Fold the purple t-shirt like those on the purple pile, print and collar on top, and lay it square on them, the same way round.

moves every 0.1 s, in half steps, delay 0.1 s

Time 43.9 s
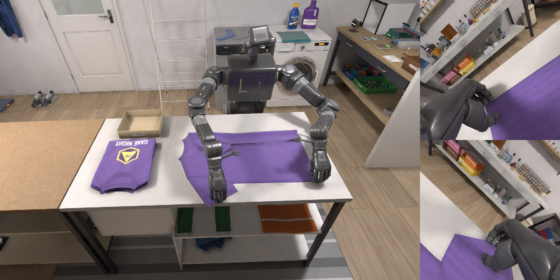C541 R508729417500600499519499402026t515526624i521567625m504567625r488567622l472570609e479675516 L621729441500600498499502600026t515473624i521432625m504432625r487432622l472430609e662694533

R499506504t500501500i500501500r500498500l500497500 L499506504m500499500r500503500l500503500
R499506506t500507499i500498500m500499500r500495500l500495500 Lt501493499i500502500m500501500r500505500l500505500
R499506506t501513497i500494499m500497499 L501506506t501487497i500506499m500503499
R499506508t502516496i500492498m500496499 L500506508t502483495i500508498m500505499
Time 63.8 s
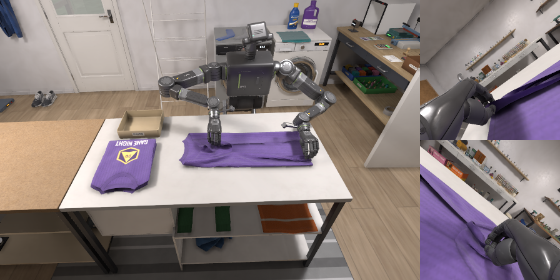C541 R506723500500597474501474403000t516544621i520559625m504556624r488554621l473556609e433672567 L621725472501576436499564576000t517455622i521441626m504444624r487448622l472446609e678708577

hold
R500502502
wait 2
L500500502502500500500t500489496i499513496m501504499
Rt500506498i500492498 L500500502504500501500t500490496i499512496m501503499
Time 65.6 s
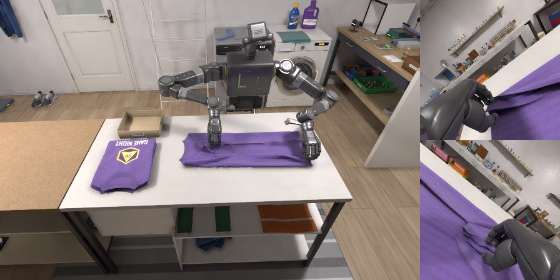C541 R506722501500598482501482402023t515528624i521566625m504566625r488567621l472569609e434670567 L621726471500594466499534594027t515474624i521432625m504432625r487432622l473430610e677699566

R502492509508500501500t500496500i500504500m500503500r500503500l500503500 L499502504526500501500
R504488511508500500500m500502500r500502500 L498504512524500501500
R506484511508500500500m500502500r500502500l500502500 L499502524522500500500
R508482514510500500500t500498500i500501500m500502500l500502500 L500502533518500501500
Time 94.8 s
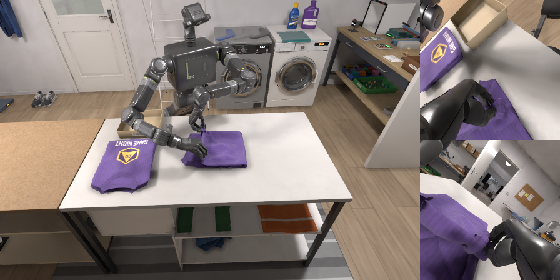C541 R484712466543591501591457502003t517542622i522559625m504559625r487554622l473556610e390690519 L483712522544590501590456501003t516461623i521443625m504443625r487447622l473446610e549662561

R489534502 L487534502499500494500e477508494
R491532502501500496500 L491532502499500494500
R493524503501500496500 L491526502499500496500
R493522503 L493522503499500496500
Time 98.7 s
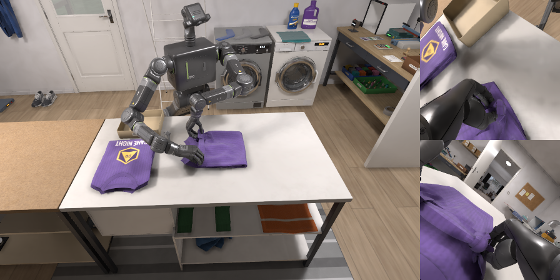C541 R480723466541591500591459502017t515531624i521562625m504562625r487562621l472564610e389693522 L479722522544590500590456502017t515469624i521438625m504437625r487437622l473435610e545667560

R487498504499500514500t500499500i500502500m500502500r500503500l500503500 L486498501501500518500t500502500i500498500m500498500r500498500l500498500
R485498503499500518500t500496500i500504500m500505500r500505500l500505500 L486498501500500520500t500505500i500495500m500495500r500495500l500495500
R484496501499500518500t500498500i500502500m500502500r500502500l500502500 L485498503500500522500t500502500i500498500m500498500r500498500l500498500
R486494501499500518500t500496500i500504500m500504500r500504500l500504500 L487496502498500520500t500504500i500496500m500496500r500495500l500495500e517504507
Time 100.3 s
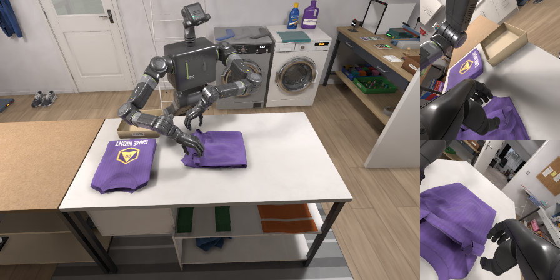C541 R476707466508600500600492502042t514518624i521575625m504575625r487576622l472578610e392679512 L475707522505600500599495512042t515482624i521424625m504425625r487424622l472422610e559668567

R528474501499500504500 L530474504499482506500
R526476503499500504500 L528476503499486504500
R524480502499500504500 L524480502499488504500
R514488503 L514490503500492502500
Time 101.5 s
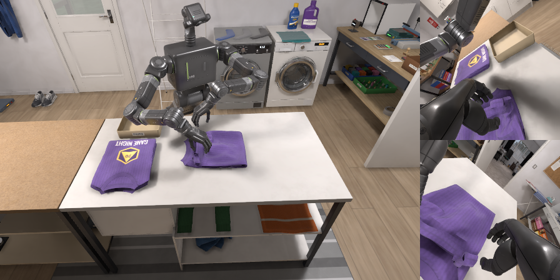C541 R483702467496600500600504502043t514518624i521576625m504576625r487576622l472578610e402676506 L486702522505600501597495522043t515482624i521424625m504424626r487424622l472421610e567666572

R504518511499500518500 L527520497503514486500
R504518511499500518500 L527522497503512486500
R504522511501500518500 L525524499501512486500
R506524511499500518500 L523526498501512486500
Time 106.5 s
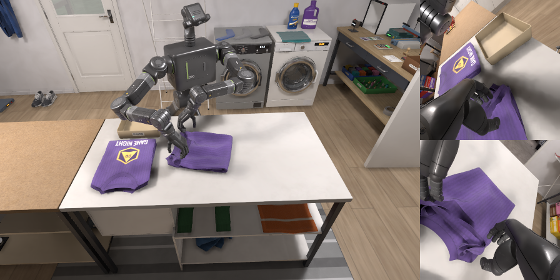C541 R453708468470595500595530502043t514518624i521576625m504576625r487576622l472578610e385670511 L467708520520598502597480513043t515482624i521424625m504424625r487424622l472421610e548660560

R509488494499502496500 L517486505500478502500
R511486494 L517484505499478504500
R511486494501500496500 L521482506499478504500
R513486494 L521482506499476504500
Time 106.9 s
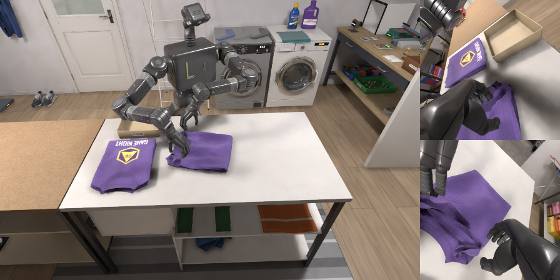C541 R455706467473596500596527500043t514518624i521576625m504576625r487576622l472578610e386670511 L470705520517598505595482526043t515482624i521424625m504424625r487424622l472421610e552659561

R513486494499502496500 L521482506500474502500
R514484492499502496500 L523484506498474502500
R514486492 L523484506498474502500
R516488493501500496500 L525486507500472502500
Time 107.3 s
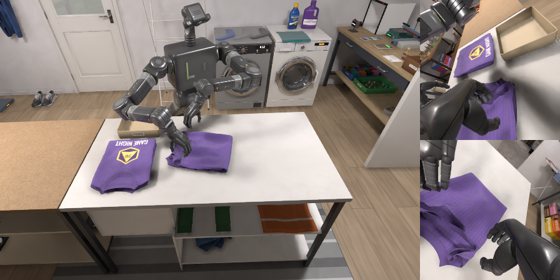C541 R457703465475597500597525499043t514518624i521576625m504576625r487576622l472578610e388670509 L474701521514599507589484542043t515482624i521424625m504424625r487424622l472421610e557657564

R516490493501502496500 L525486507500470502500
R518490493499502496500 L526490505500470502500e521478510
R518492493 L526490505498470502500
R518494493498502498500 L526494505498470500500
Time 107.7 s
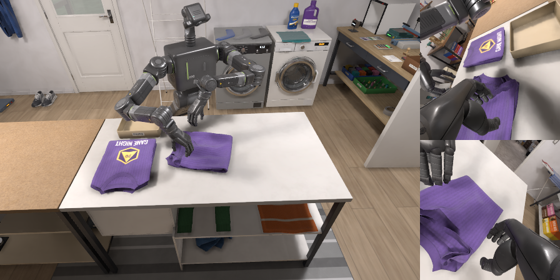C541 R461701463478598500598522499043t514518624i521576625m504576625r487576622l472578610e391669508 L479698522511599509579486560043t515482624i521424625m504424625r487424622l472421610e563655567

R520498494500502498500 L526498503500468500500
R522500494501502496500 L526500503500468500500
R522500492 L528502503500468500500
R522500492498502498500 L530502504500470500500
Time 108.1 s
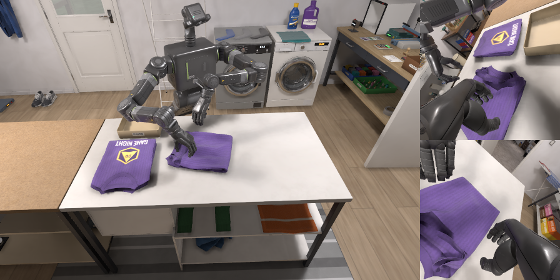C541 R465700461480598501598520498043t514518624i521576625m504576625r487576622l472578610e395670507 L484697522509599511564486576043t515482624i521424625m504424625r487424622l472421610e567653569

R524500492498502498500 L530502502500468500500
R523500494500502498500 L530500502500468500500
R526500493500502498500 L528500501500468500500
R526502493500502498500 L530502502500468502500
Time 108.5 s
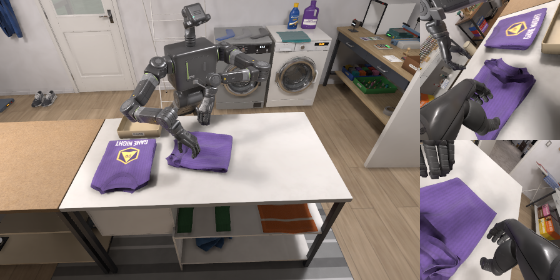C541 R469700459481598501598519496043t514518624i521576625m504576625r487576622l472578610e399670505 L490697522506599512545486588043t515482624i521424625m504424625r487424622l472421610e570652571

R526502493501502496500 L530502502500468502500
R526500493 L530502502500468500500
R526500493500502498500 L530500502500468500500
R528500493500502498500e526488491 L532502502500466500500e509486508
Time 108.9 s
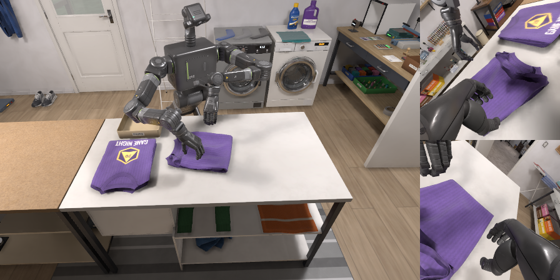C541 R475700457483599502598517495043t514518624i521576625m504576625r487576622l472578610e404670504 L495697522502599513524487596043t515482624i521424625m504424625r487424622l472421610e572653573

R528500493500502498500 L530502502502466502500
R530498493500502498500 L530500502500468502500
R528502493500504498500 L530502502500468502500
R529500495 L528502501500468502500
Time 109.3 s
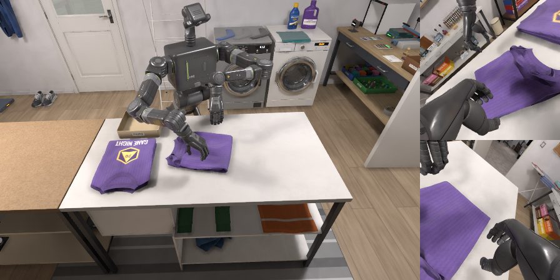C541 R480700455485599503599516494043t514518624i521576625m504576625r487576622l472578610e409669502 L502697521498599514501486599043t515482624i521424625m504424625r487424622l472421610e574652575

R529500495500502498500 L528502501500468500500
R529500497502502498500 L526502501500468500500
R527502497 L526502501500468502500
R529500497500502498500 L524502501500468502500
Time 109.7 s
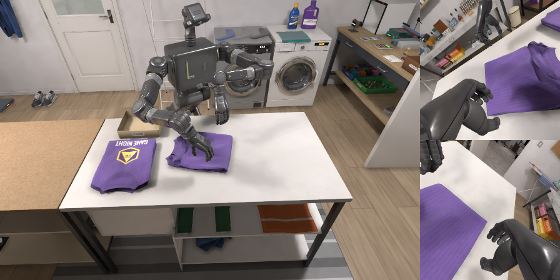C541 R486700453486599504599514492043t514518624i521576625m504576625r487576622l472578610e415668502 L507697521494599513479486597043t515482624i521424625m504424625r487424622l472421610e575652576

R529500497500502498500 L524500501500466502500
R527500499 L522500500500468500500
R526500501500502500500 L522502500500468500500e498490498
R526500501500504500500 L520502500498468502500
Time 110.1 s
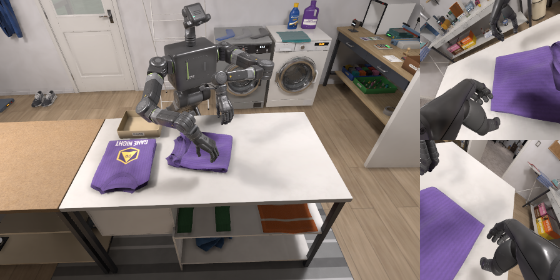C541 R492700452487599506599514491043t514518624i521576625m504576625r487576622l472578610e420668501 L512697520490599511457486589043t515482624i521424625m504424625r487424622l472421610e576653576

R526500503502504500500 L520502500498468502500
R526504503 L518504499500470500500
R526506503500502500500 L516508499500470500500
R526510505500502500500 L514512499500470502500
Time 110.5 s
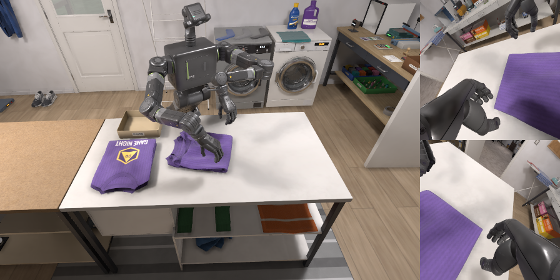C541 R498700452487599507598514489043t514518624i521576625m504576625r487576622l472578610e426667501 L516698519487599507436486576043t515482624i521424625m504424625r487424622l472421610e575653575

R524512504502504500500 L514516499500470502500
R526516505 L515518497500472502500e495502495
R524518504500502502500 L515522495500472502500e495490493
R523520506500502502500 L513524494500474502500e495482493
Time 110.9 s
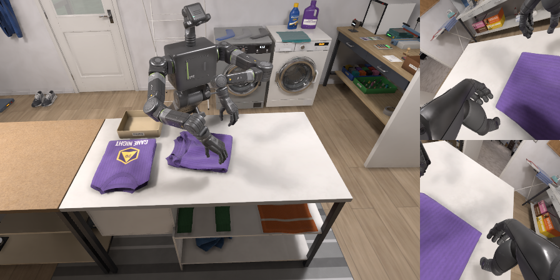C541 R502702452487599508598514487043t514518624i521576625m504576625r487576622l472578610e430667501 L519700518484599504424485563043t515482624i521424625m504424625r487424622l472421610e574655575

R521520506502504502500 L511524496502474502500e493490493
R521520506 L511524496500474502500
R521522508502502502500 L511526496500474502500
R519522506 L511526496500476502500
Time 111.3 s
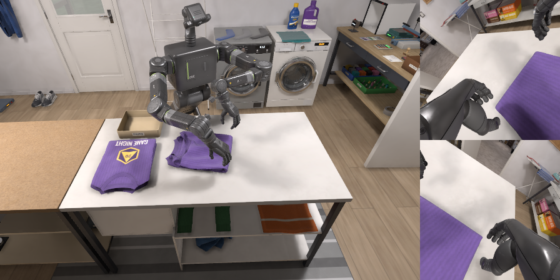C541 R506706453485598510598516486043t514518624i521576625m504576625r487576622l472578610e434668502 L521705517482598501413484547043t515482624i521424625m504424625r487424622l472421610e572654573

R519520506500502502500 L509526496500478502500
R517520505500504502500 L507524495500480502500
R517520507 L507522495500480502500
R515518507502502502500 L507520495500482502500
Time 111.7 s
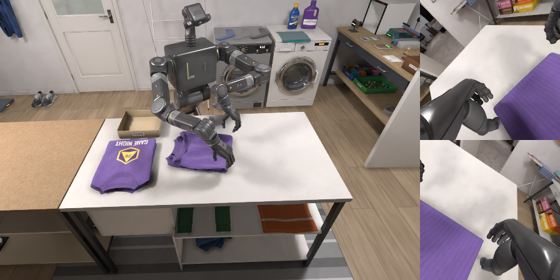C541 R510710454484598510597517484043t514518624i521576625m504576625r487576622l472578610e438669503 L523710515481598498407482533043t515482624i521424625m504424625r487424622l472421610e571658573

R515516507 L507520497500482502500
R515514507 L507520497500484502500
R511514506500502500500 L504516499500486502500
R507508505 L502510498
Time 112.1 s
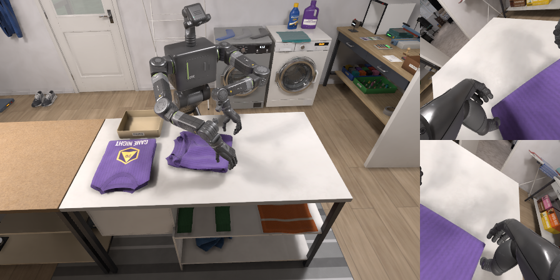C541 R513714454483598511597519483043t514518624i521576625m504576625r487576622l472578610e442669504 L524714514480598496404481521043t515482624i521424625m504424625r487424622l472421610e569661572

hold
R500500502
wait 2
R501506504 L499506504500498500500
R503510507 L501512504
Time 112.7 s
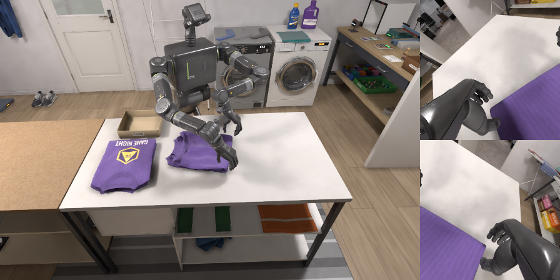C541 R514715455483598512597519483043t514518624i521576625m504576625r487576622l472578610e443670504 L524715514479598495404481518043t515482624i521424625m504424625r487424622l472421610e569662572

R504516509498498502500 L501518504
R504518509 L502520502
R502522509498498500500 L502522502502498498500
R502524509498498500500 L502522502e496500497
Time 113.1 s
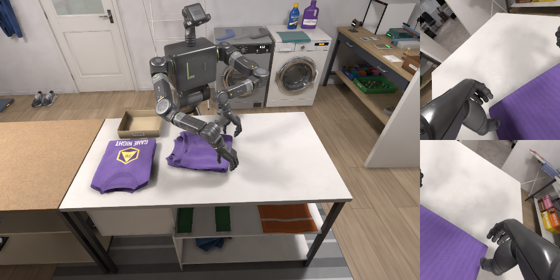C541 R515717456483598511597519483043t514518624i521576625m504576625r487576622l472578610e443671504 L525718514479598495403480517043t515482624i521424625m504424625r487424622l472421610e569663572

R501526506 L500524502e498500500
R501526506 L502526502
R501526504 L501528504
R499526504 L499526504
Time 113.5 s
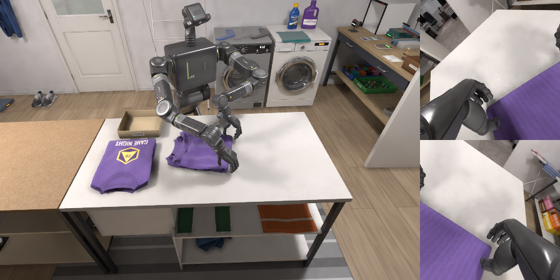C541 R515722457483598510597519484043t514518624i521576625m504576625r487576622l472578610e443673505 L525723514480598496403481516043t515482624i521424625m504424625r487424622l472421610e568665572

R500522502 L500522502
R500520502 L500520500
R502518502 L500520502
R501516504 L500516502
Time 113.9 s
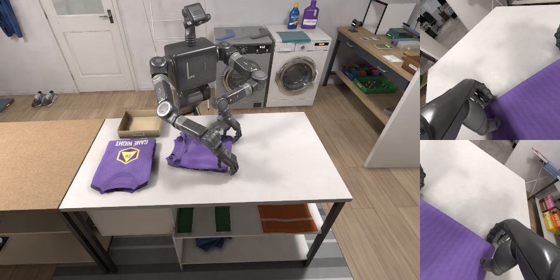C541 R515727457483598510597519484043t514518624i521576625m504576625r487576622l472578610e443675506 L525727514480598496403481516043t515482624i521424625m504424625r487424622l472421610e567667572

R499510504 L500510502
Rt501500500
hold
Rm501501501 Lm500498501
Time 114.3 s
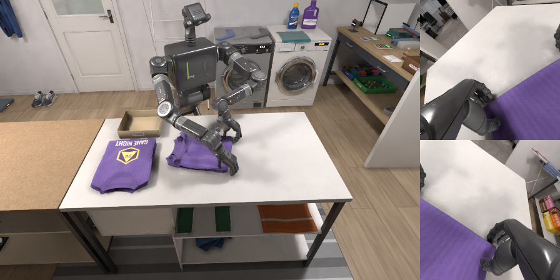C541 R516728457483598509597518484043t515517624i521576625m504575625r487576622l472578610e444676506 L525728514481598496403482516043t515483624i521424625m504425625r487424622l472421610e567668572

Rm501502501
Ri500501500
Lm500497501
Lt501500500
Rm500503501 Lm500497502
Li500499501
Lm500496502
R498508502502500502500t500502500i500499500m500501501r500496500l500497500 Lt500497500i500501500m500499501r500504500l500503500
R498508502501500504500t501507499i500497500m500499500r500494500l500494500 L497510504501500504500t500492499i500503499m500501500r500506500l500507500
R495508503t501514498i500493499m500497500 L495510503501500506500t501486498i500507499m500503500r500506500
R493508503501500504500t502521495i500489498m500495499 L493508505501500506500t501479495i500511498m500506499
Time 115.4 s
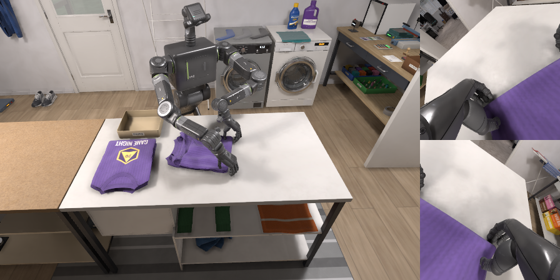C541 R516728457482598509597519484039t515521624i521574625m504575625r487572622l472574610e445675506 L525728514480598496403481516038t515479624i521426625m504426624r487428622l472426610e567668573

R491506502501500506500t501518496i500490498m500495499r500498500l501497500 L493508505501500506500t501483496m500505500r500503500l500503499
R491504502t501518495i499490498m500494499r500496500l501496500 L493506505t501482495i499510498m500506500r500504500l500504499
R493504503501500504500t501513496i499492499m500494500r500495500l500495500 L495504503501500504500t501486496i499509498m500506500r500504500l500504500
R493504503501500504500t500509497m500495500r500495500l500496500 L493504503501500504500t501489497r500504500l500503500
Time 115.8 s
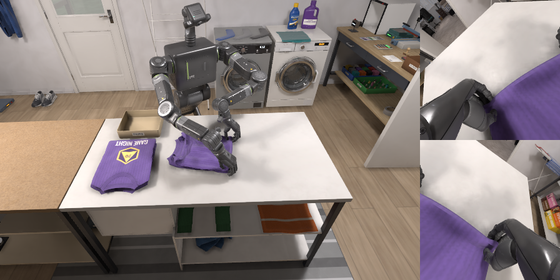C541 R514729457480597510596522484014t517538621i521564623m504569623r487569622l473571610e445675506 L524729514477597497404478515016t516464621i521434624m504432624r487432622l472431609e567669573

R495502503501500504500t500508497i500492498m500494499r500496500l500496500 L496504501499500504500t501492498i500507499m500505500r500505500l500504500
R496504501501500504500t500506499i500493499m500495500r500496500l500496499 L495504503499500504500t500496499i500505499l500504500
R494504501501500504500t501509497i500492498m500495499 L495504503501500504500t500493498i500507499m500504499r500504500l500504500
R493502503499500504500i500492498m500495499r500497500l500497500 L495504503501500504500t500495499i500506499m500503499r500503500l500503500
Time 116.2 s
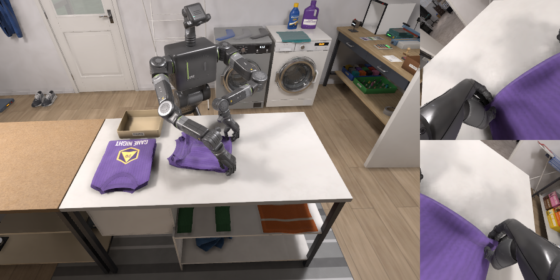C541 R514729457477597511596525485008t517540621i521562624m504564624r487563622l472564609e446674506 L523729514475597497404475515007t516460621i520438624m504437624r487438622l472436609e568669573

R493504503499500504500t501513495i500490497m500494498r500497500l500498500 L493504503501500504500t501489496i500509498m500505499
R493504503501500504500 L493504505501500504500r500503500l500502500
R493502503501500504500i500489497l500499500 L493504505501500504500t501486495i500511497m500506499l500502500
R493504503501500504500t500514495m500494499r500499500l500499500 L495504503499500504500t501485494m500506498r500503499
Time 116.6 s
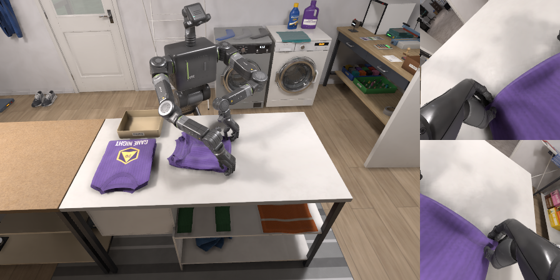C541 R512729457474596511595527485007t517541621i521562624m504563624r487559622l472562609e446674506 L522729514472596498405473515006t517460621i521439624m504439625r487440622l472439609e568670574

Rl500498500 L495504503499500504500i500511496l500502500
R498504502500500502500t500515494i499488496m500493498r500499500 Lt500486495i499511497r501502500l500502500
R498504502t500514494r500498500l500498500 Lt500489496i499509497
Rt500513495i499489497 Lt500491497i500508498m500504499r500502500
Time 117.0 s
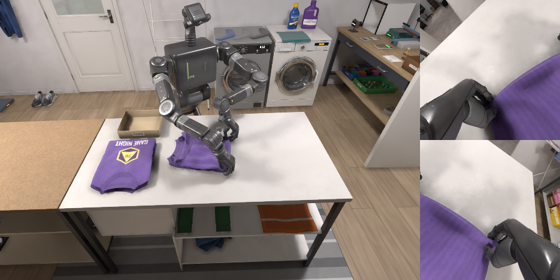C541 R512729457473596511595529485006t517541621i521562625m504562625r487558622l472560609e446674506 L521729515470595497406471515005t517460622i521440625m504440625r487442622l472441609e568670574

Rt500515494i499488496m501493498 Lt501484494i500512496m501506498l500501500
Ri499487496l500499500 Lt501483493i500513496
Rt501516493r500499500 Lt501482493m500506498r500502499
Rm500493497 Lt501482492
Ri500487495 Li499514495m500507497l501501500
Rt501517493 Lt501481492r500502500
Rl500499500 Ll500501500
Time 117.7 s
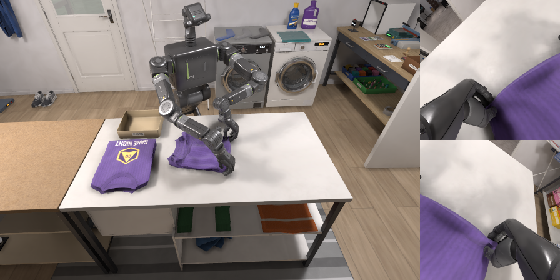C541 R512729457473596511594529485005t517541622i521561625m503561625r487556622l472558609e446673506 L521729515470595497406471515004t517460622i521440625m504441625r487444622l473443609e568670574

Ll500501500
Ri500486496
hold
Rm501492497r500499500
Ri499486495
hold
Rt500518492r500499500l500499500
hold
hold
hold
Rm500492497
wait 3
R493498503 L493498503
R487490504 L487490504500500498500
